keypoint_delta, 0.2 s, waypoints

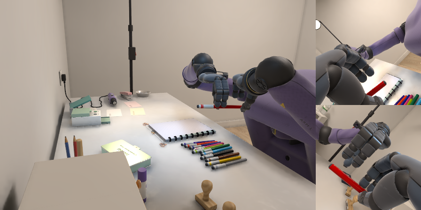R 185 179 663, 2 86 -50, 5 -50 -86, 5, tips 17 30 105, 26 50 106, 7 50 106. L 241 164 639, -3 86 51, 5 51 -86, 38, tips 17 -14 105, 26 -67 106, 7 -67 106. Camera 379, 0 27 96, 100 -2 0

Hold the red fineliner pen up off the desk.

R500499499500498496499502504t501508498i500494498m500497499 L499515509500503497499498505t500500500i500500500m500500500
